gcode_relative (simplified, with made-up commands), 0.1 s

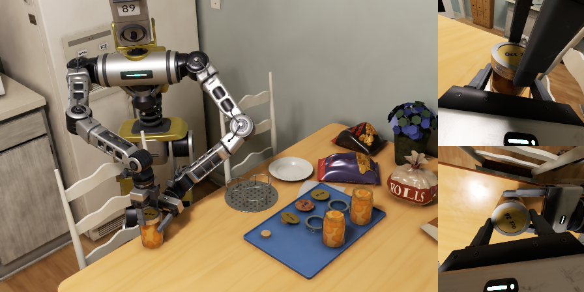R 505 56 121, 0 0 -100, -93 36 0, 75. L 507 56 76, 82 -50 -26, -52 -85 0, 74. Base. Camera 1858 373 1148, -87 -4 -50, -2 100 -6

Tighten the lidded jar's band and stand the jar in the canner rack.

T1 G91 G1 X0.0 Y0.0 Z0.0 A0.0 B0.0 C0.0 S69.8
T2 G91 G1 X0.0 Y0.0 Z0.0 A0.0 B0.0 C0.0 S66.4
